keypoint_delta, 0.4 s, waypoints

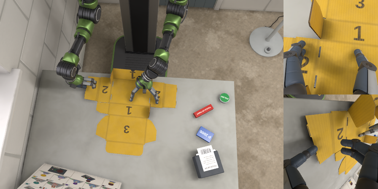R -294 1395 495, 60 80 -7, 79 -60 -9, 54, tips 0 -41 131, 12 31 130, -12 31 131. L 2 1415 424, -1 83 -57, -100 4 6, 126, tips 0 73 146, 12 -72 146, -12 -74 146. Base. Camera 1435, -1 95 31, 100 1 0

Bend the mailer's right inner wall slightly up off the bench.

R524478496518488499489507502t500517496i500500500m500500500 L500516501515505502490502504t500497501i500500500m500519505 B500500500
